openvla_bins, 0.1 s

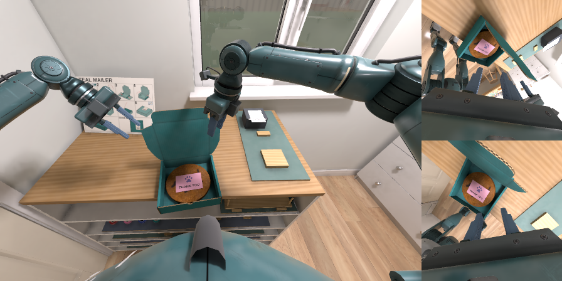R 15 -38 479, -20 68 70, 55 -52 66, 40. L -247 -36 471, 62 59 52, 62 -77 13, 40. Base. Camera 1421, 0 -73 -68

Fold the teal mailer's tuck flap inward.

131 123 130 130 116 120 93 130 123 124 120 124 117 93 128 128 128
